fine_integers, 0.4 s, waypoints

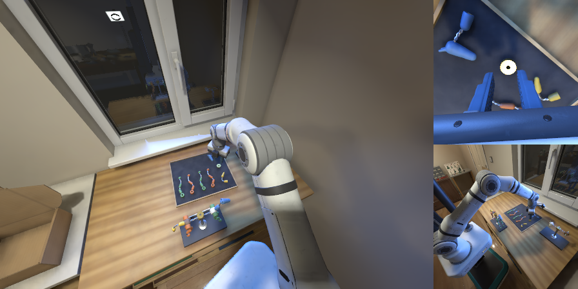R 294 601 872, 0 1 -100, 41 -91 0, 30. Base. Head 52 47. Camera -27 212 1547, 42 53 -73, 78 -62 0
29353,60097,87190,-30675,-6521,-66,3015,0,0,0,9004,8224

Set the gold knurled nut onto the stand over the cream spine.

29306,59664,82395,-30699,-6382,-71,4548,24,0,0,8988,8225
